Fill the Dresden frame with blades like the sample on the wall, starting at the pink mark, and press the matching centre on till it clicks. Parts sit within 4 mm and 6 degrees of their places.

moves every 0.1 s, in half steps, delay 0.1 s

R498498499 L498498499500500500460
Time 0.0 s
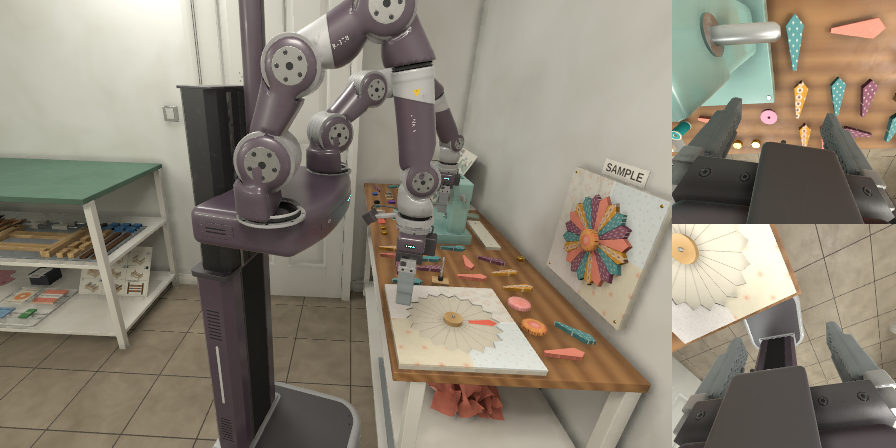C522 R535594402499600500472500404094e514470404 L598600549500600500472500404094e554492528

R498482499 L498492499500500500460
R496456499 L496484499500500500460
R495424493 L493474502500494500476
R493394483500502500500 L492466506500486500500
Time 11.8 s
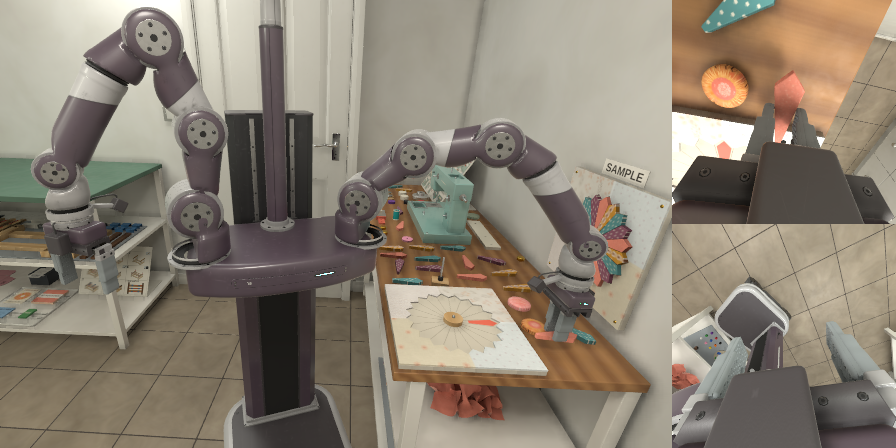C522 R379593399500600500404500529094e419482418 L623626413501600499499499400024e577518429

L407494562
L405502564502502501500
L411508561502504504500
L426516549
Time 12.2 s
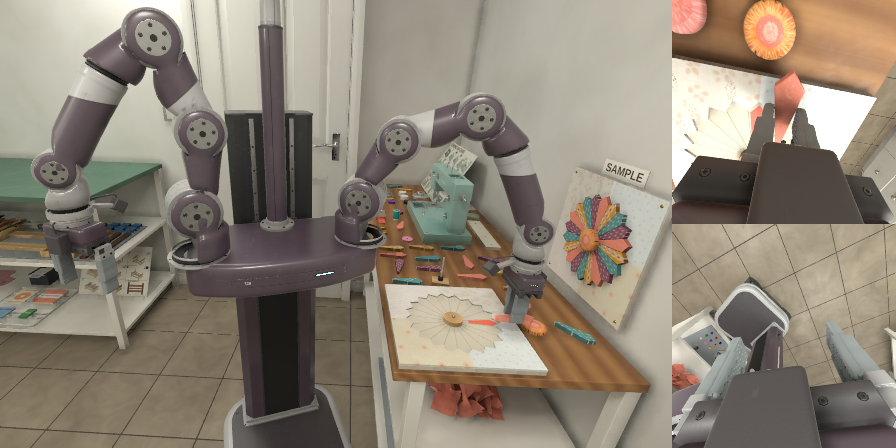C522 R379593399500600500404500529094e419482418 L602626428501600499496499400024e569509436

L446520535
L469516521
L487512510
hold
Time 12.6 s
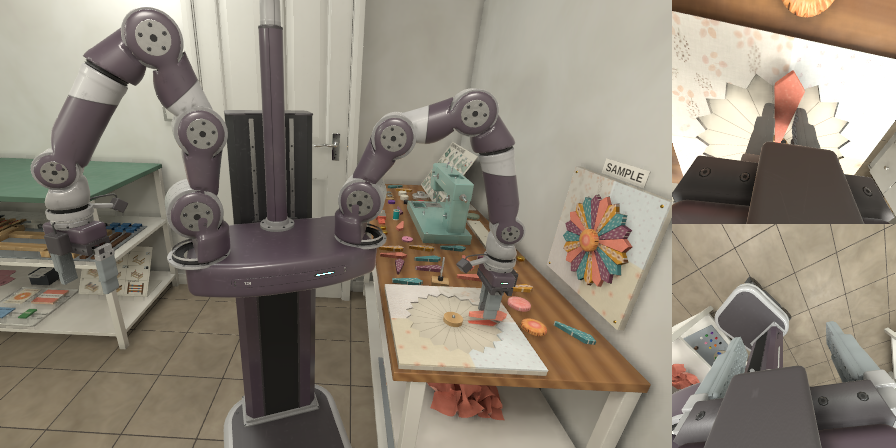C522 R379593399500600500404500529094e418482418 L596630432500600500496500400024e568509438

hold
hold
L497506500500500497500
L494512500
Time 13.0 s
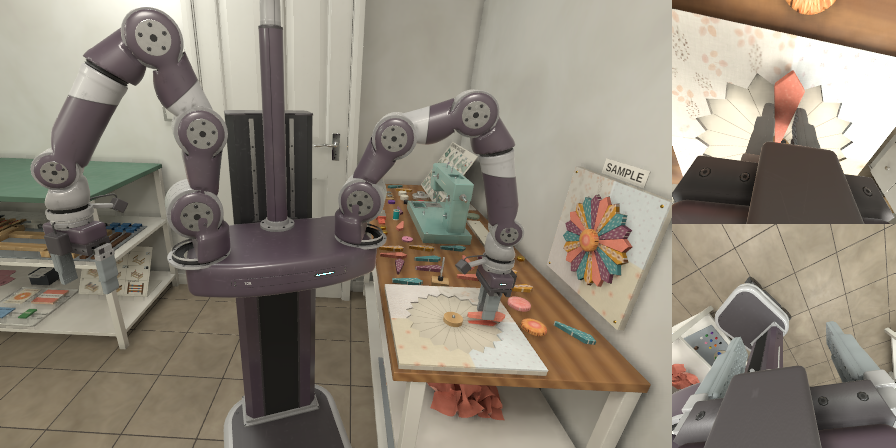C522 R379593399500600500404500529094e418482418 L596631432501600500496500400024e568509438

L492512501
L489510501
L492508501
L494508500
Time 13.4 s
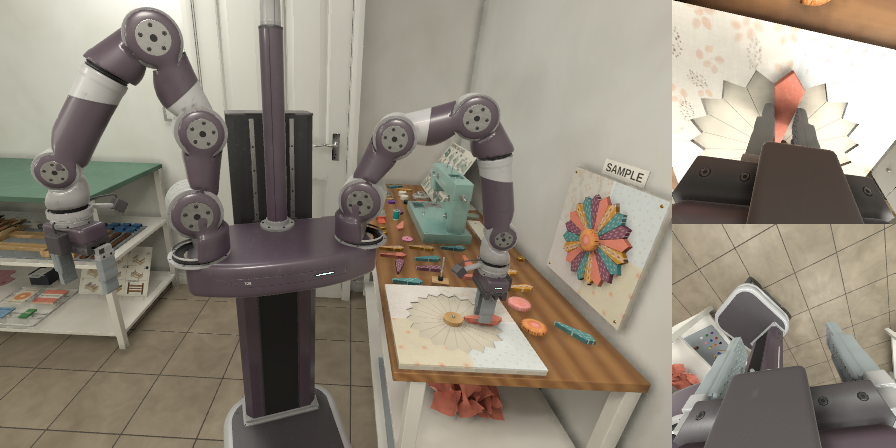C522 R379593399500600500404500529094e418482418 L594633432501600500496500400024e569511438

hold
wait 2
L500500500
hold
hold
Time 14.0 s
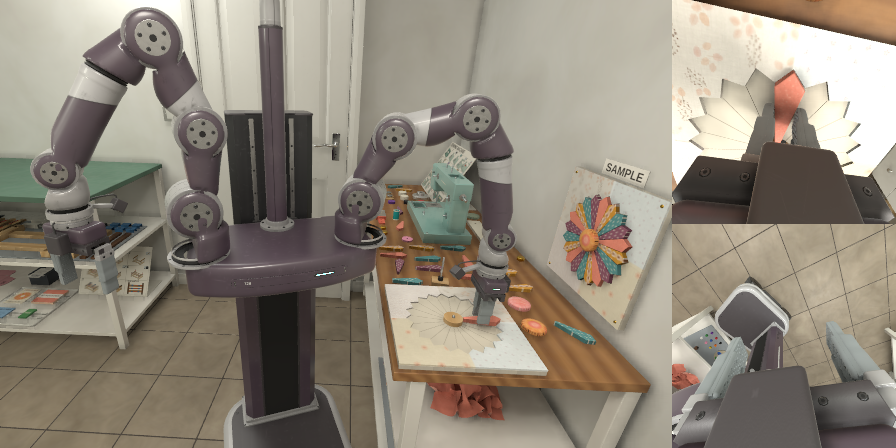C522 R379593399500600500404500529094e418482418 L594633432501600500496500400024e569511438

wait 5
L500498500500500500516
hold
hold
hold
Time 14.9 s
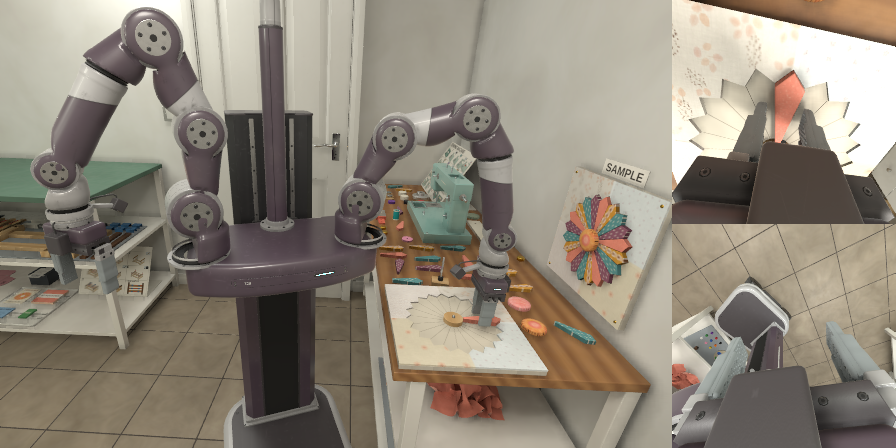C522 R379593399500600500404500529094e418482418 L594633432501600500496500400040e569511438

hold
L499492502
L500482503
L511470509
L523466522
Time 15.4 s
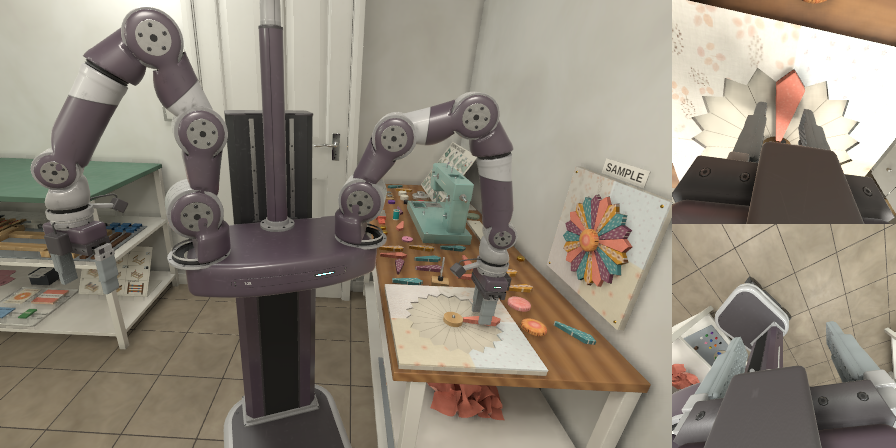C522 R379593399500600500404500529094e418482418 L594631432501600500496500400040e567508439

L544470543500498500500
L564478560500496500500
L579488576502496501500
L589498584502496501500
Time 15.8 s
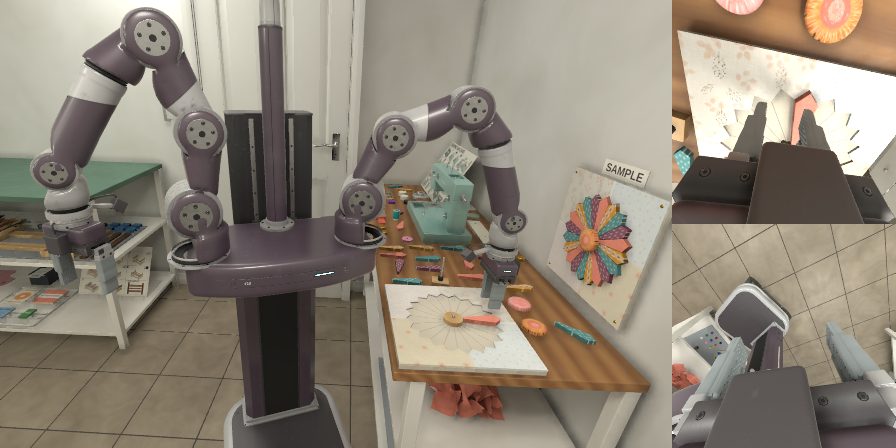C522 R379593399500600500404500529094e418482418 L608625445500600499498499400040e570509448

L593500588502496501500
L590502588501494498500
L589506587501494498500
L584510580
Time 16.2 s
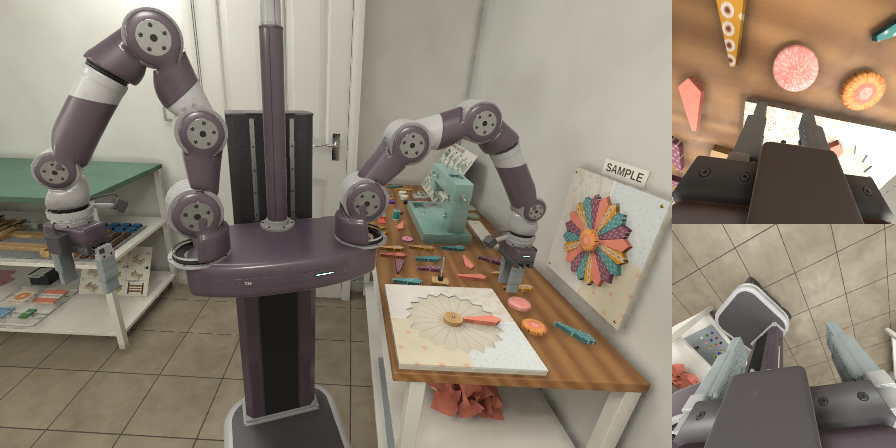C522 R379593399500600500404500529094e418482418 L626625462500600499502499400040e580519459

L567516563503498500500
L547520546
L526518525503498497500
L511512509
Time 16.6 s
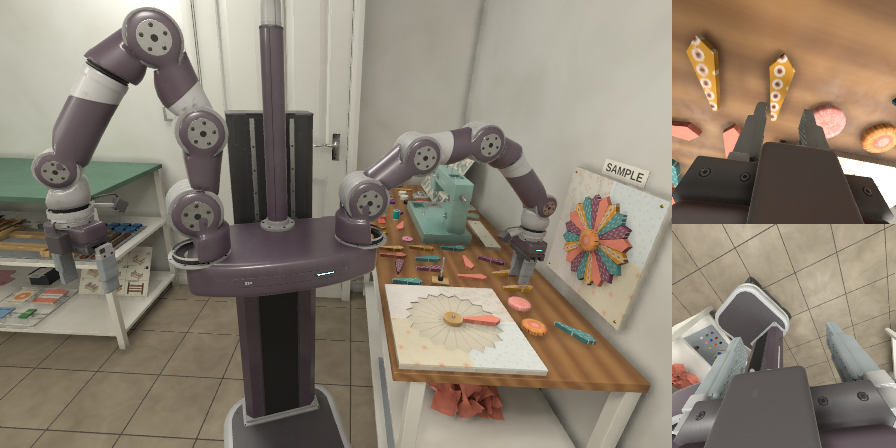C522 R379593399500600500404500529094e418482418 L640629475499600500504500400040e586530465

L503504503
hold
hold
hold
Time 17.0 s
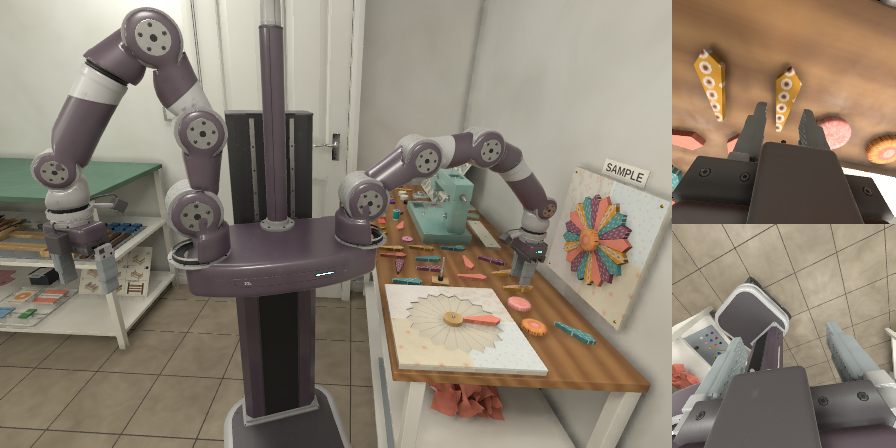C522 R379593399500600500404500529094e418482418 L640630476500600500504500400040e586531465

hold
hold
L498498496
hold
hold
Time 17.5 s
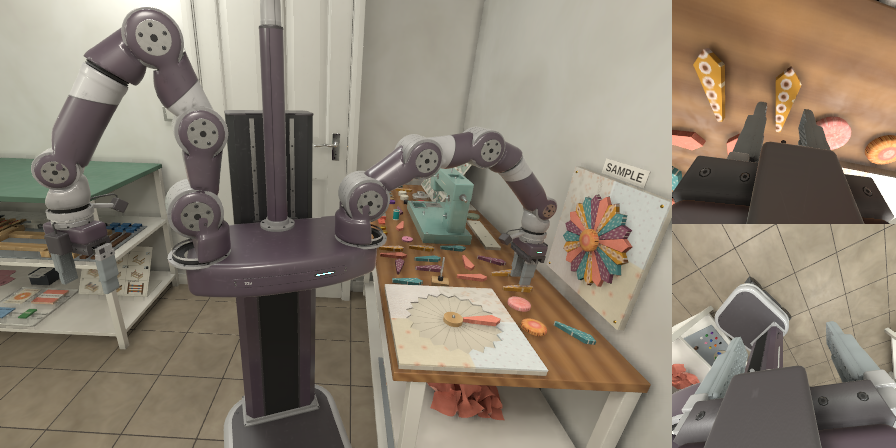C522 R379593399500600500404500529094e418482418 L640630475500600500504500400040e586531465

L500500500
L499516502
L497532503
L497530500
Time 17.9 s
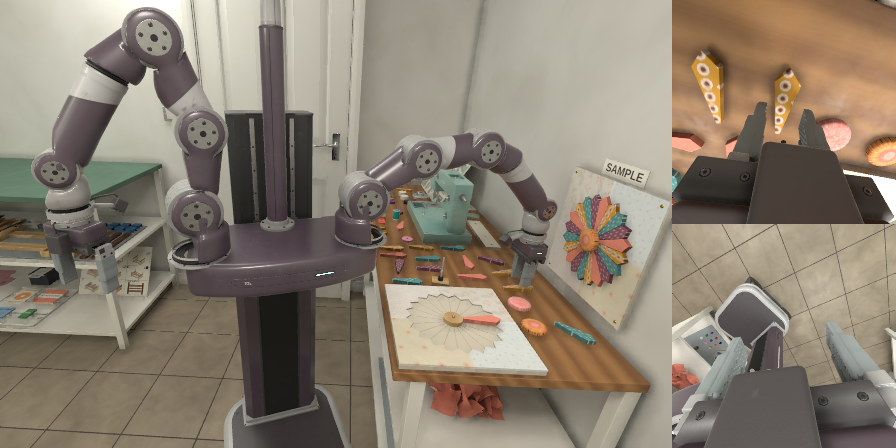C522 R379593399500600500404500529094e418482418 L640634476500600500504500400040e587533465

L498518499
L498508499
hold
hold
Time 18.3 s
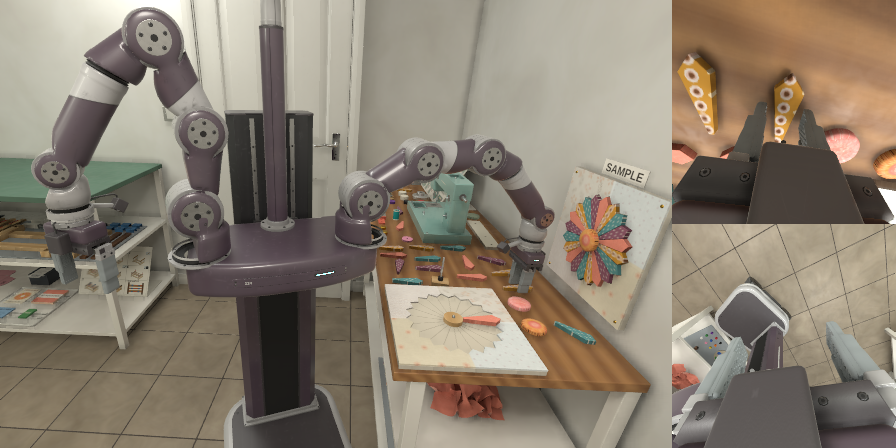C522 R379593399500600500404500529094e418482418 L640637476500600500504500400040e588535465

hold
L498498499499500502479
hold
hold
hold
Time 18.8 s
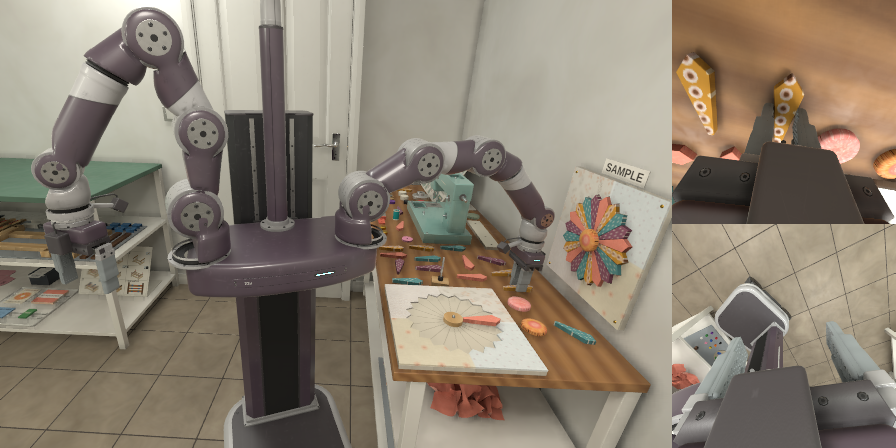C522 R379593399500600500404500529094e418482418 L640637476499600500504500400025e588536465

L497490500
L497478500500500500493
L494464495500500500504
L486452485500502500500
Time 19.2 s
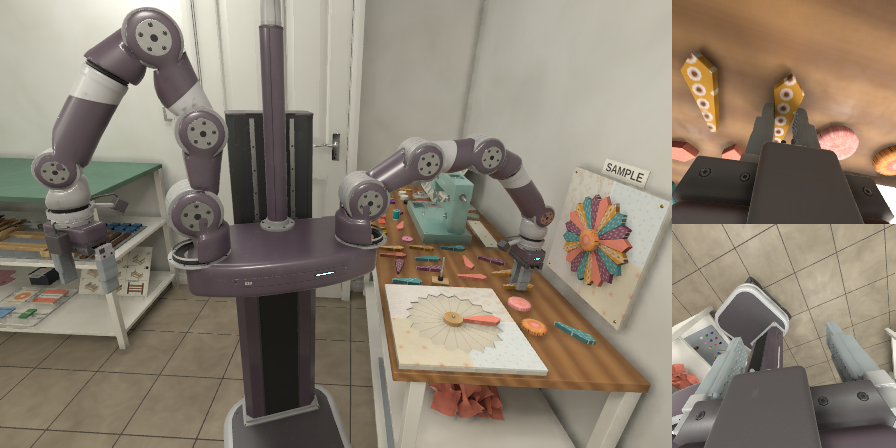C522 R379593399500600500404500529094e418482418 L640634476499600500504500400025e586532465

L475450471500506500500
L458460451500510500500
L443474435500514500500
L432486423499518502500
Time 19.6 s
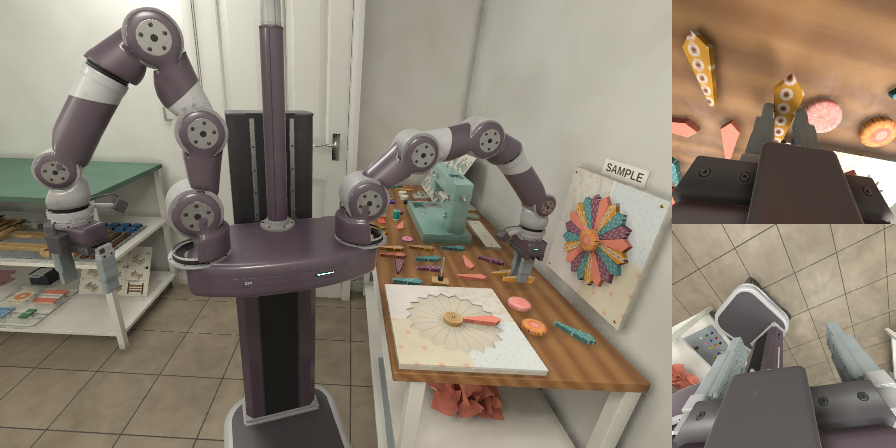C522 R379593399500600500404500529094e418482418 L633625468500600500498500400025e580520459

L426494418499518502500
L424498416499518502500
L426498415499518502500
L427498416499518502500
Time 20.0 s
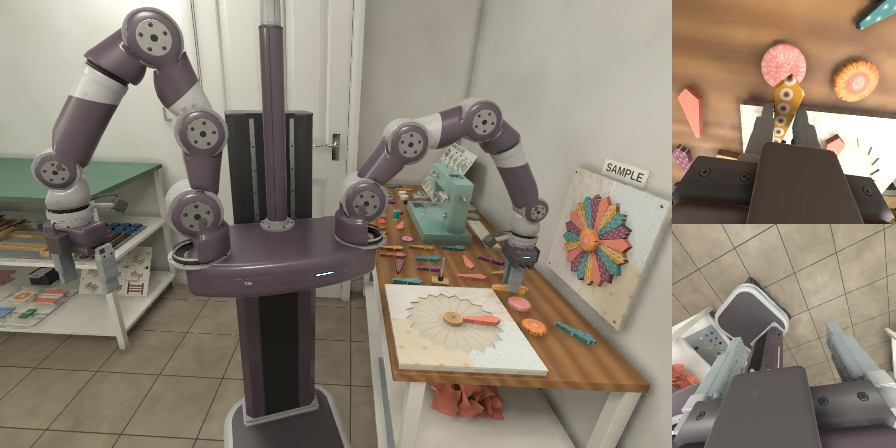C522 R379593399500600500404500529094e419482418 L617624450500600500484500401025e573511449

L426502418499518502500
L427506419497518500500
L438512428497516500500
L452516445499512502500
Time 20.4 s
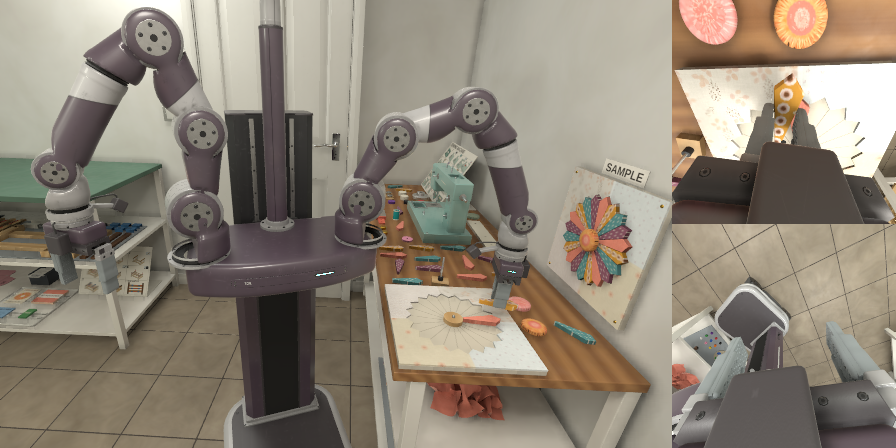C522 R379593399500600500404500529094e419482418 L600625431501600500470500405025e567507439

L468518464499508502500
L483514480
L492508493500502500500
hold
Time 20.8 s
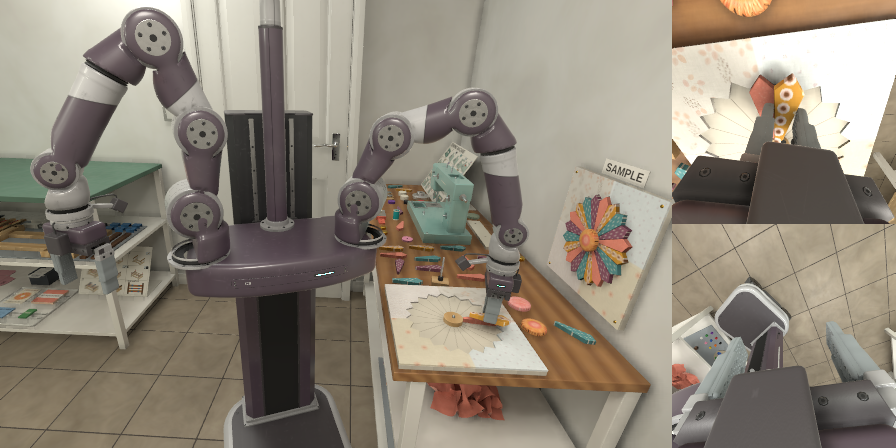C522 R379593399500600500404500529094e418482418 L596628426500600499467499406025e566508435

L500500500
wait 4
L499500502
hold
hold
L500498500
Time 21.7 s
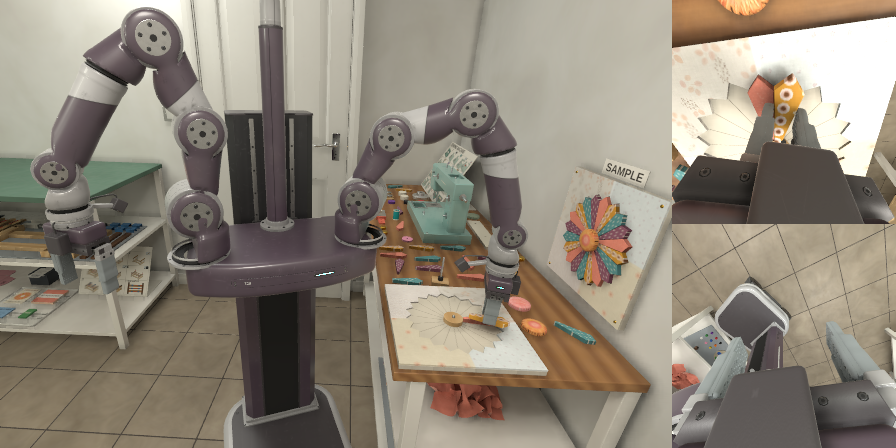C522 R379593399500600500404500529094e418482418 L596629426500600500466500406025e566509435

hold
L500500500
L497510500500502500500
L494518500
L493516502
L492508503
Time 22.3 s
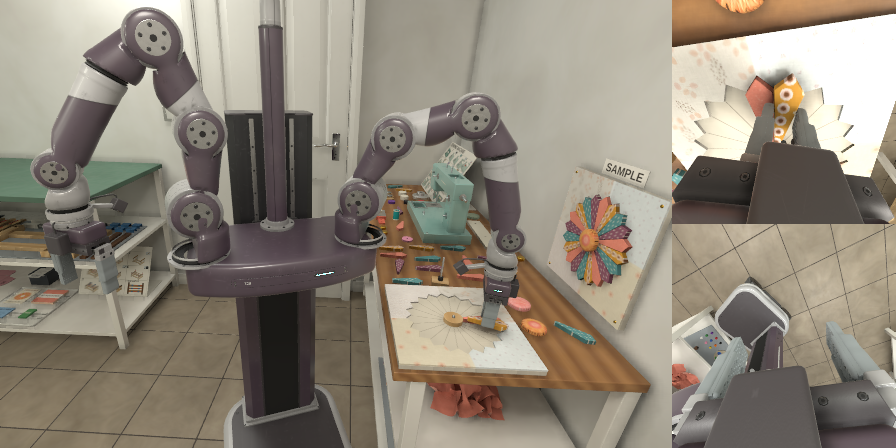C522 R379593399500600500404500529094e418482418 L595632426500600500465500406025e568511434

L489504504
L490502502
hold
hold
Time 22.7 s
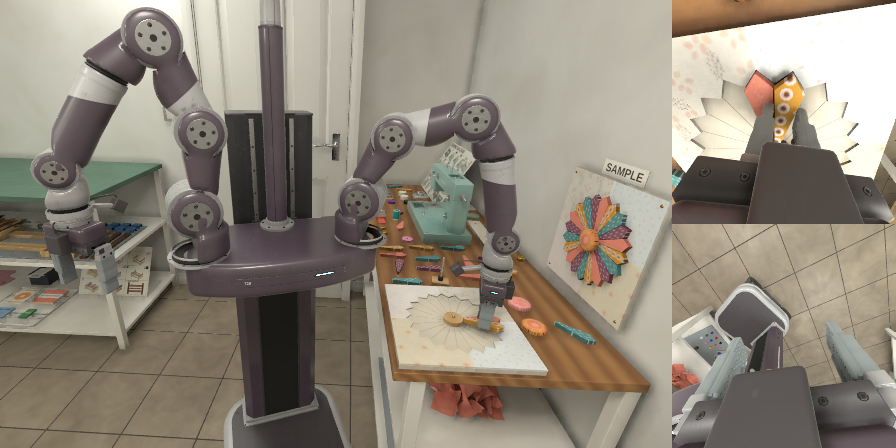C522 R379593399500600500404500529094e418482418 L593633426500600500465500406025e568511435

L500498500
hold
L499498502500500500515
hold
hold
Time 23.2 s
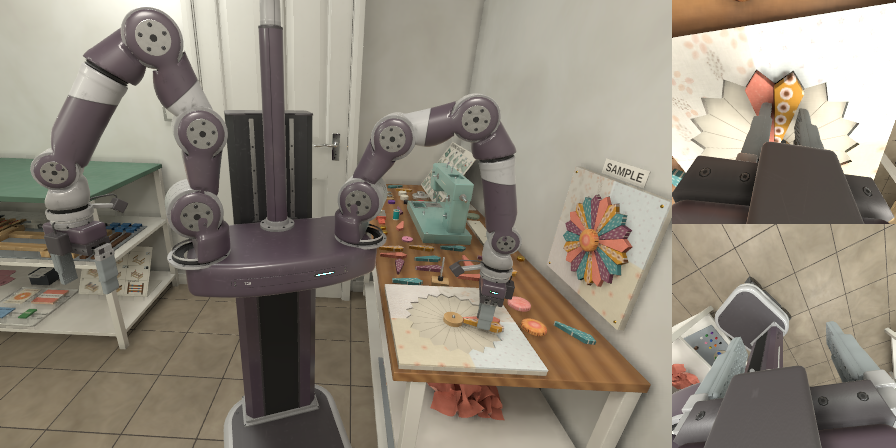C522 R379593399500600500404500529094e418482418 L593633427500600500465500406040e568511435

hold
L500496500
L500482500
L501464498500502500500
L510444501500510500500
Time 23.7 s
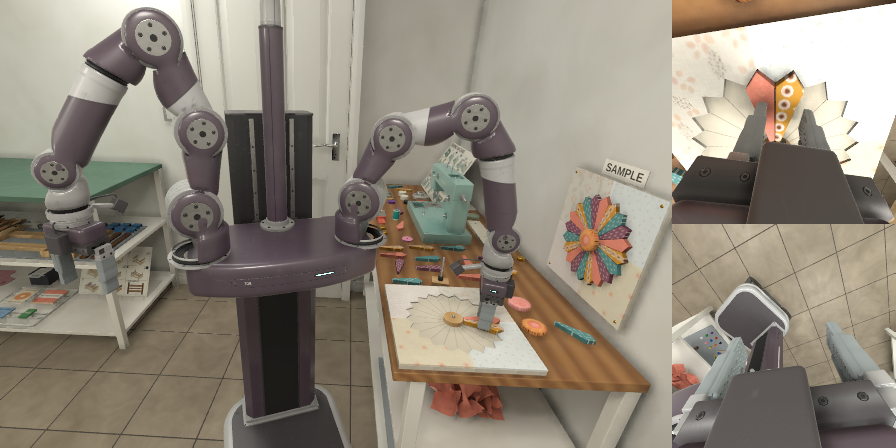C522 R379593399500600500404500529094e418482418 L594630427500600500465500406040e566508435

L526432501500524500500
L552438500500546500500
L577456500500564500500
L599476501500582500500
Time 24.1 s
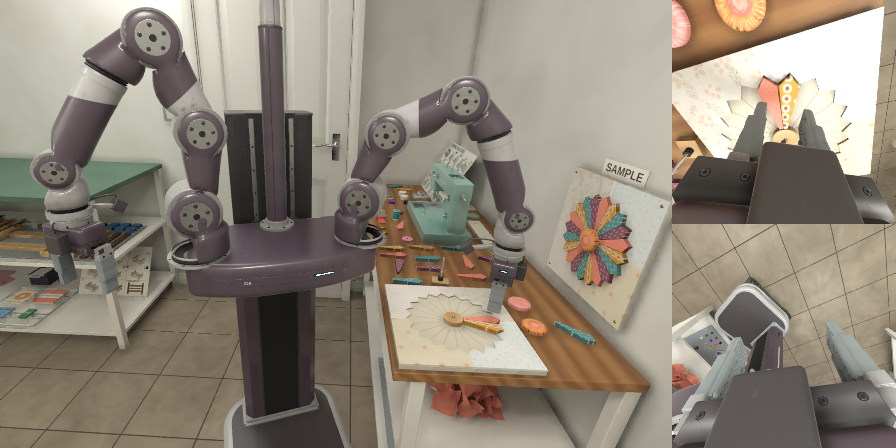C522 R379593399500600500404500529094e418482418 L602617427500600499442500418040e564503438

L612492502500592500500
L615500501501596498500
L613502500501596498500
L601500500501586498500
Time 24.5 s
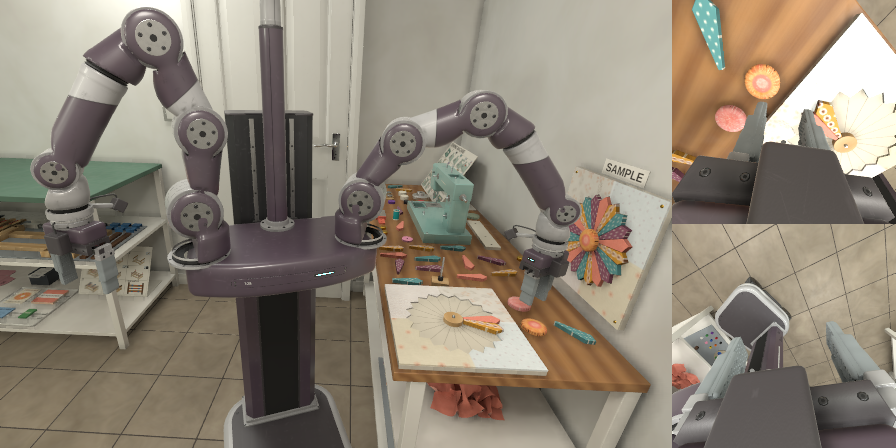C522 R379593399500600500404500529094e418482418 L629615427499600500401499485040e577514438

L587500501500572497500
L561500500500552497500
L537500500500532497500
L516498500500514497500
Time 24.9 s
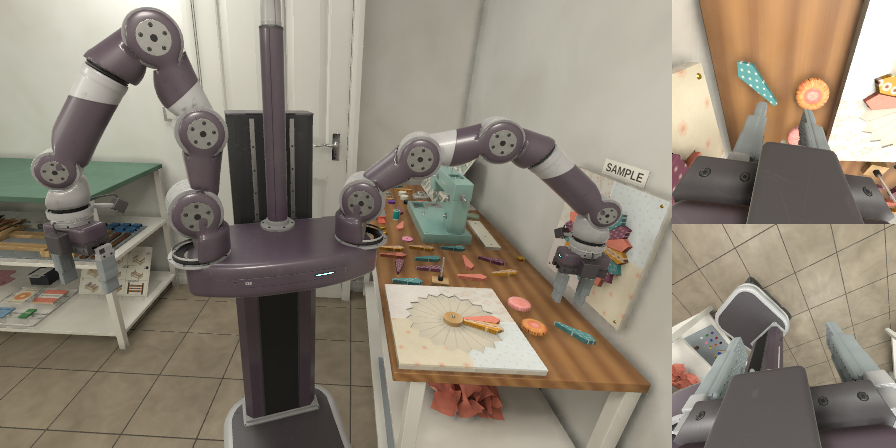C522 R379593399500600500404500529094e418482418 L644615426499600500403499526040e584524438

hold
hold
L498500499500500500500
hold
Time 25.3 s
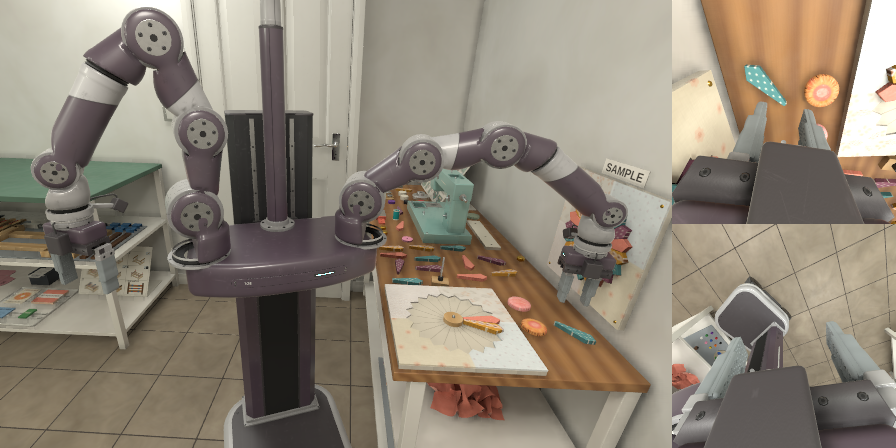C522 R379593399500600500404500529094e418482418 L644615426500600500404500527040e585525438

hold
L500506503500490497500
L502516504500476497500
L506528505503454497500
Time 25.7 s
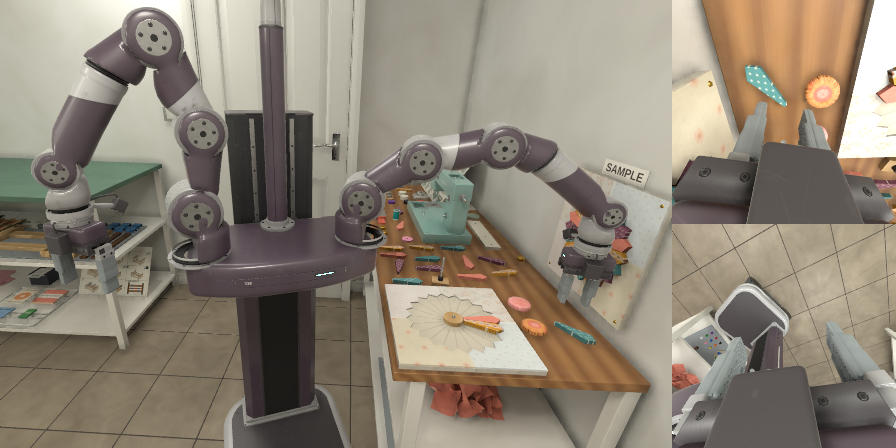C522 R379593399500600500404500529094e418482418 L645616427501600500402501522040e585526438

L510536506503436497500
L512534508501422493500
L511530509502416491500
L509524508501428493500
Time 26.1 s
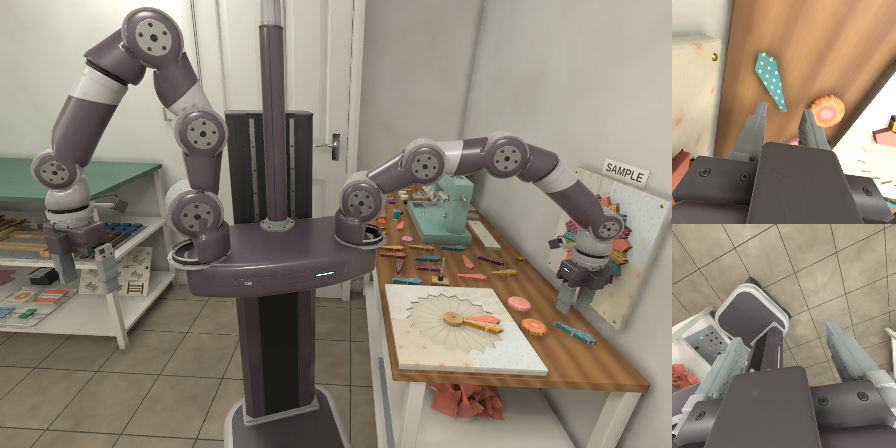C522 R379593399500600500404500529094e418482418 L647624428503600502404504471040e587531438

L506520505500446494500
L503514503500468494500
L502510501500486497500
hold
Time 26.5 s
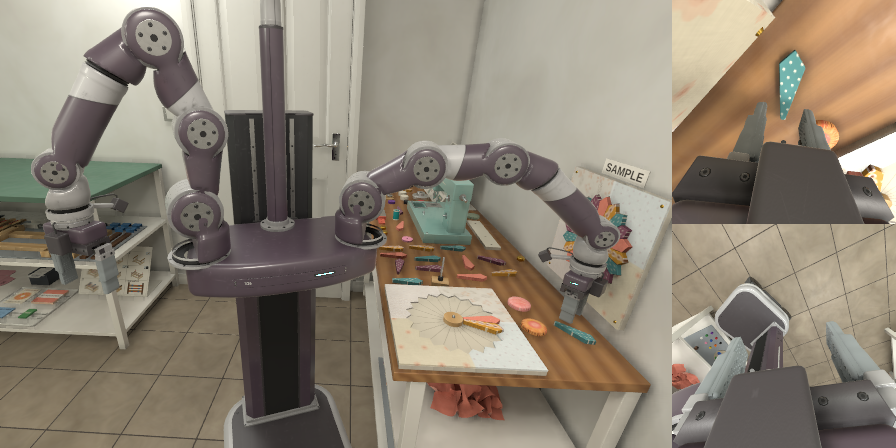C522 R379593399500600500404500529094e418482418 L649629429506600504421507440040e588534437

L497500500
hold
hold
hold
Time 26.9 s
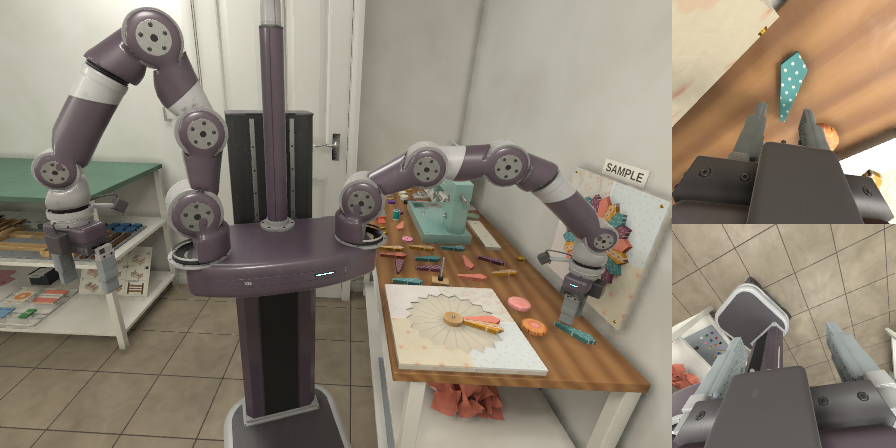C522 R379593399500600500404500529094e418482418 L649629429506600504421507439040e588534438

hold
hold
L497496500
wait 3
L498520499
L498540499
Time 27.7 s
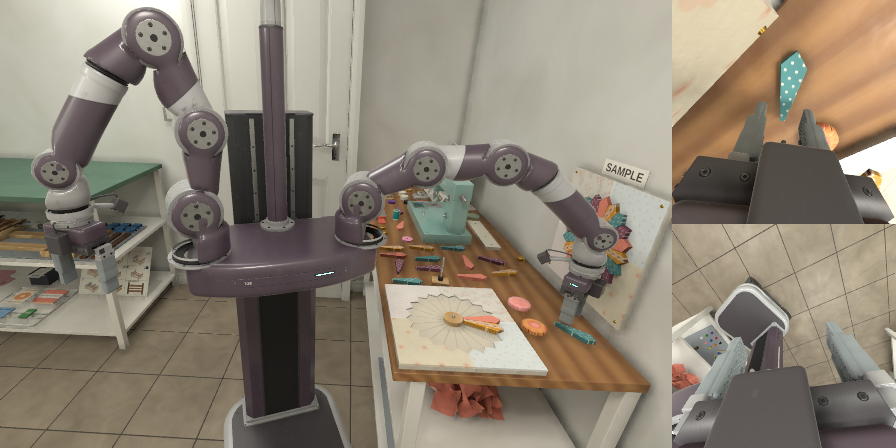C522 R379593399500600500404500529094e418482418 L649630429506600504421507439040e588535437

L497536500502498501500
L497522500
hold
hold
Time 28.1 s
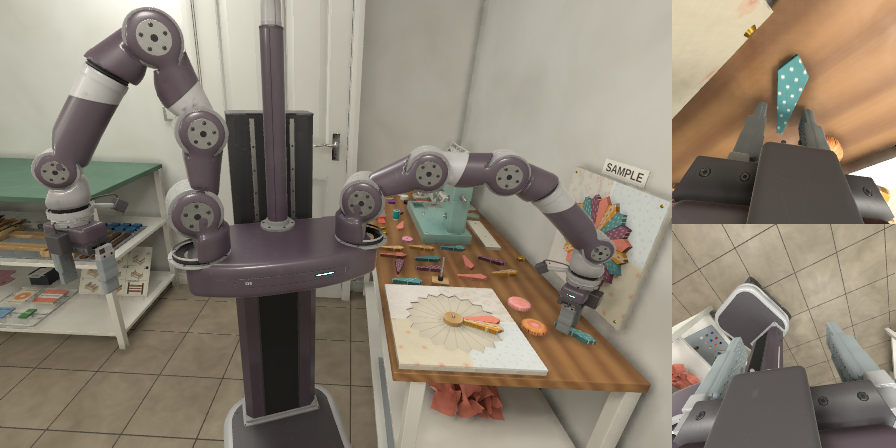C522 R379593399500600500404500529094e418482418 L649637429505600505421507439040e590540437

L499498502
hold
L500498500498502499474
hold
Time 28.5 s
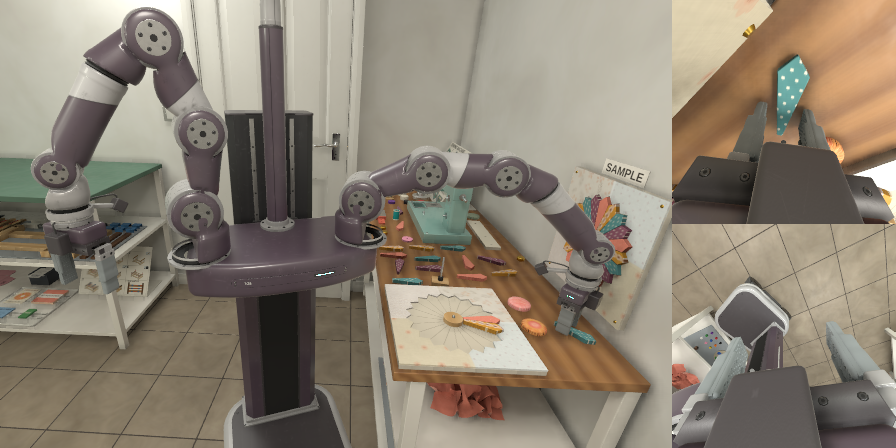C522 R379593399500600500404500529094e418482418 L649637429505600504421507439035e590540437

L497496500500500500500
hold
L498496499
L498486499500500500493
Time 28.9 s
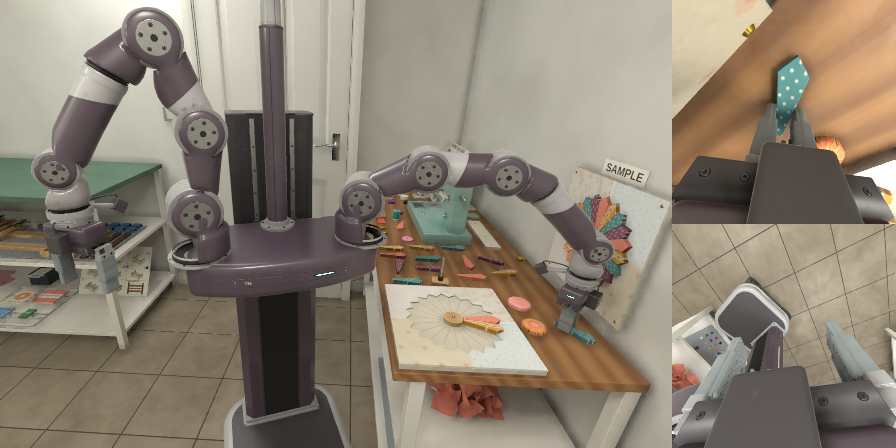C522 R379593399500600500404500529094e418482418 L649637429505600504421507439019e590539437

L496472499500500500504
L484458500500498500500
L467450498500496500500
L444454494500494500500
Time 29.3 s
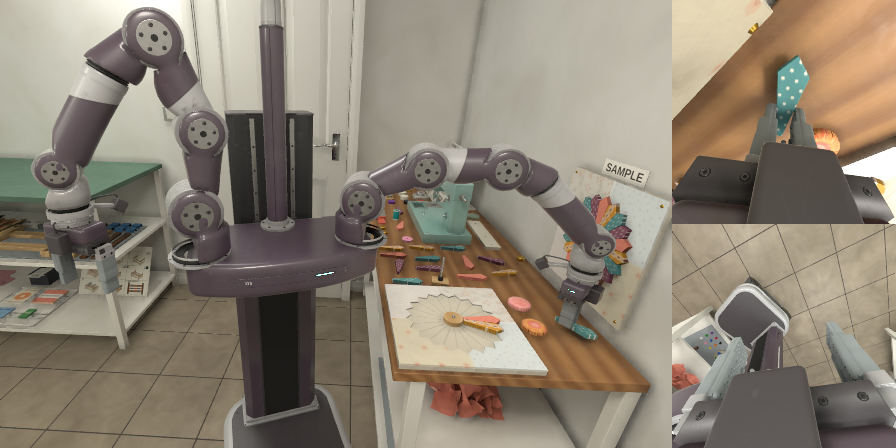C522 R379593399500600500404500529094e418482418 L645629429506600504422507438019e586531437

L417466492500490500500
L396482489502488501500
L381492488500486503500
L379498488499486502500
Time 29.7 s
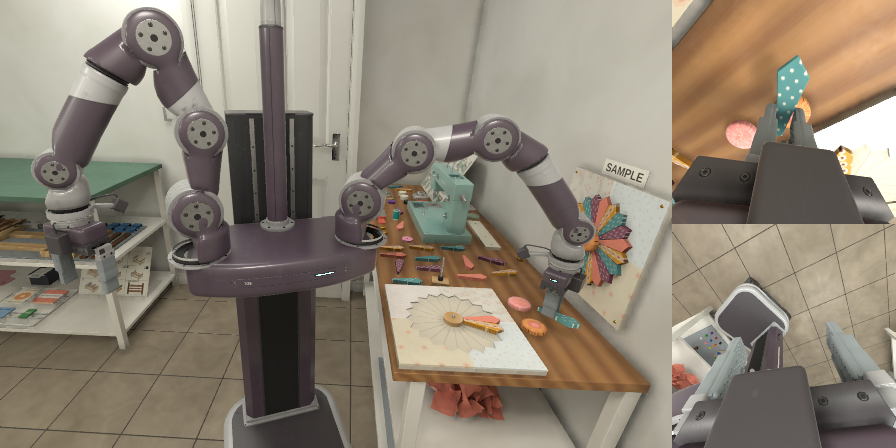C522 R379593399500600500404500529094e419482418 L628625427506600505427508432019e575516436

L377500486499486502500
L379504488500486503500
L389510488500488503500
L408514490499490502500
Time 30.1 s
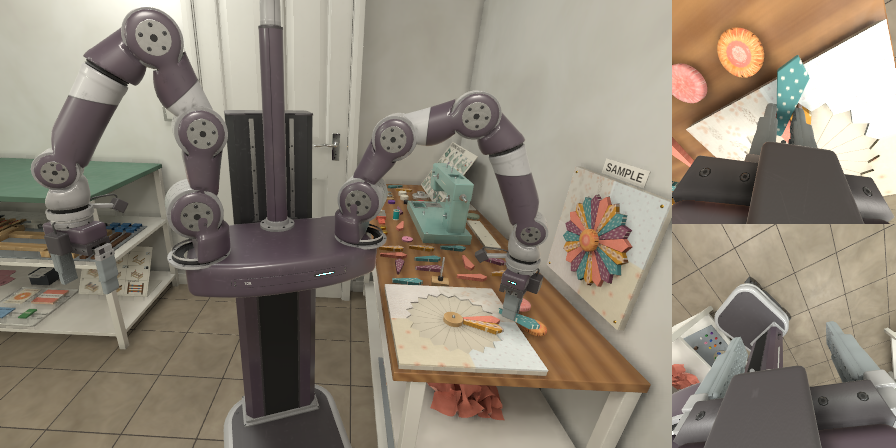C522 R379593399500600500404500529094e419482418 L599625424506600505435508424019e564507433

L431518494499492502500
L459516496
L481512497
L496506499500498500500
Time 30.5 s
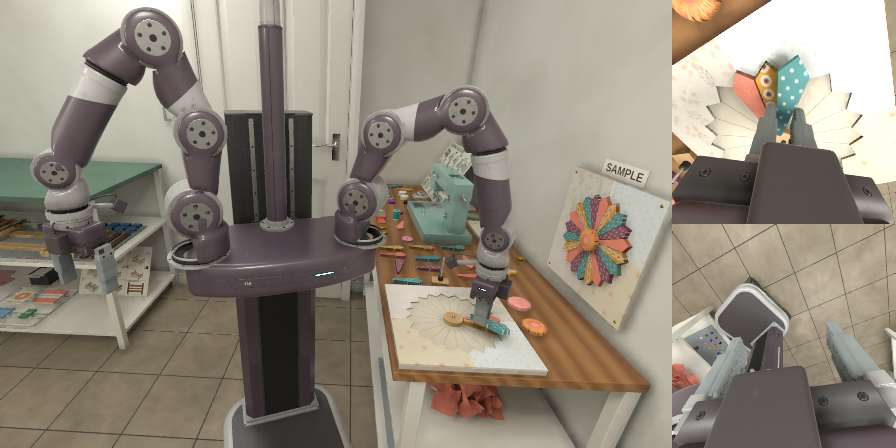C522 R379593399500600500404500529094e419482418 L589629423505600505438507422019e561508431

hold
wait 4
L500500500
hold
hold
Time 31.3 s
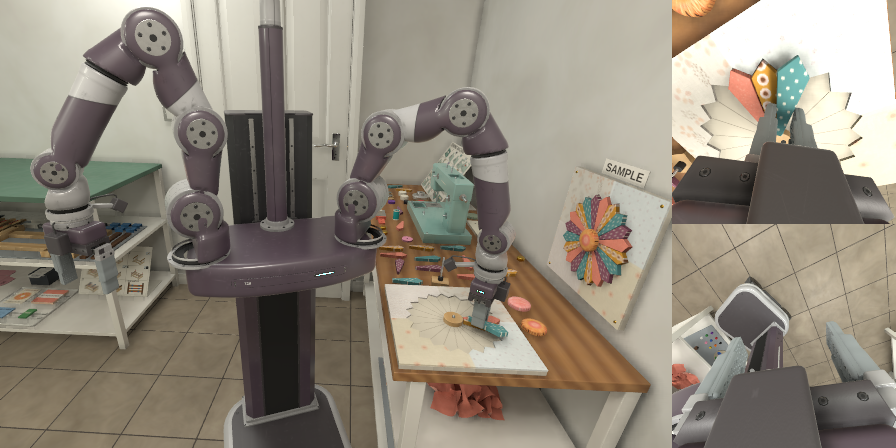C522 R379593399500600500404500529094e418482418 L589629423505600505438507422019e561508431

hold
L497506500
L496514499502498501500
L494514500
L492510506
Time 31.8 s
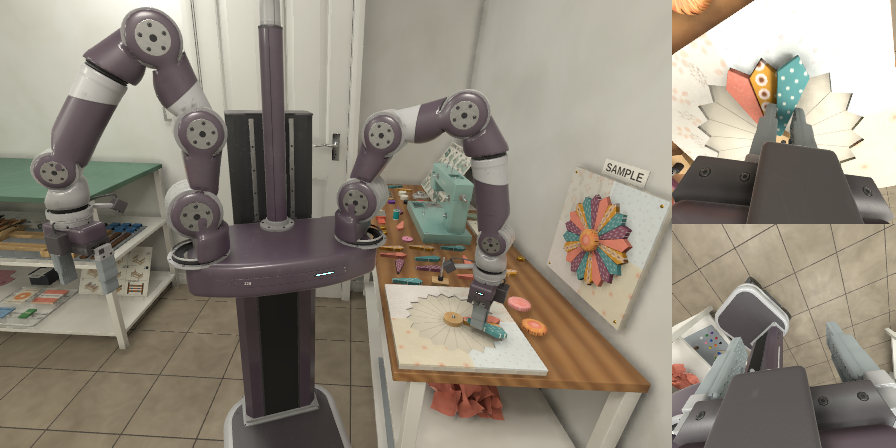C522 R379593399500600500404500529094e418482418 L589631423505600506439507421019e562510430

L491506508
L492502506
hold
hold
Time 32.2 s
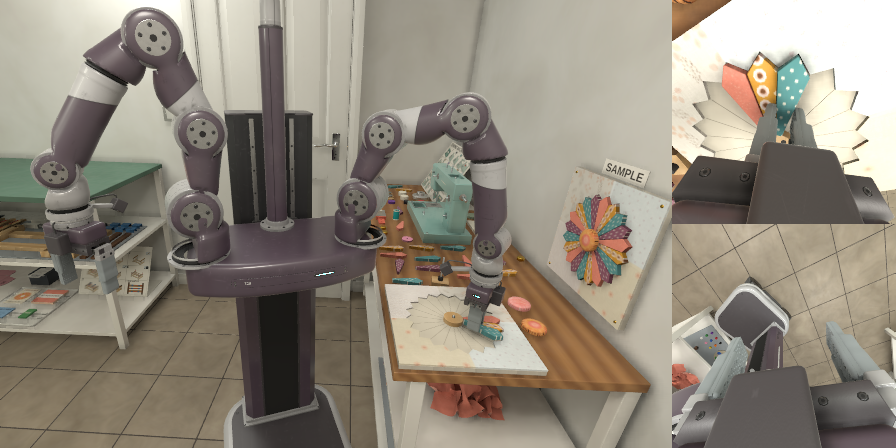C522 R379593399500600500404500529094e418482418 L587633425505600506439507421019e562510431

hold
L498500499500498500521
hold
hold
hold
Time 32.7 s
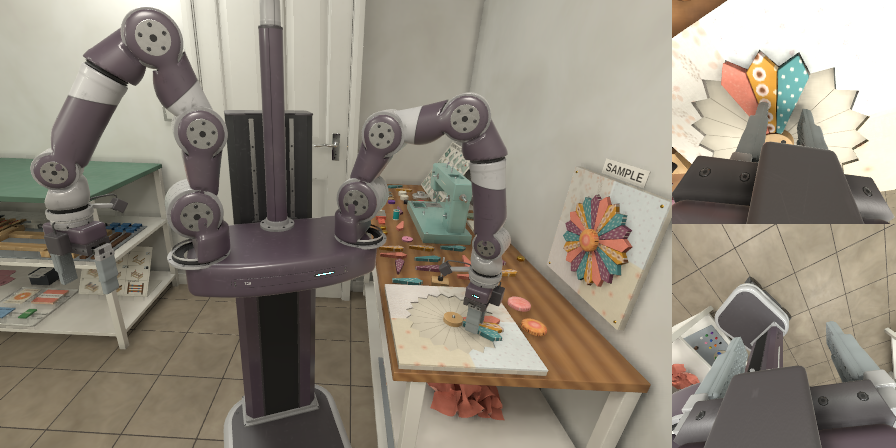C522 R379593399500600500404500529094e418482418 L587633424505600506440507421040e562510431

L500486500
L500466500
L505444507500496500500
L510424519499490502500
